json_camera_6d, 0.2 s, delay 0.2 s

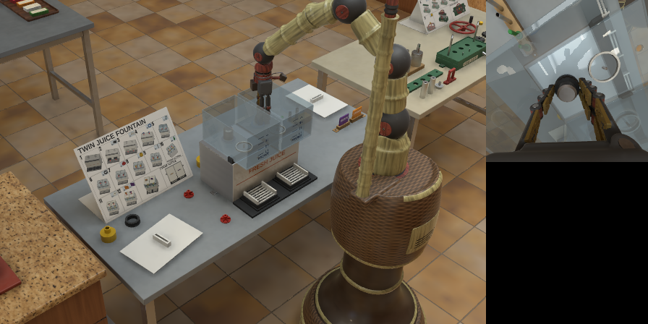R 74 -185 2532, -1 79 61, 26 59 -77, 54. Base. Camera 1616, 1 -79 -61
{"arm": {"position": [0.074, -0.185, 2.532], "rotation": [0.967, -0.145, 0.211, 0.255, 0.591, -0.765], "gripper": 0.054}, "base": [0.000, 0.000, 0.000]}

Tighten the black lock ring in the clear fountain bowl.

{"arm": {"position": [0.075, -0.185, 2.532], "rotation": [0.998, -0.032, 0.060, 0.067, 0.609, -0.790], "gripper": 0.044}, "base": [0.000, 0.000, 0.000]}
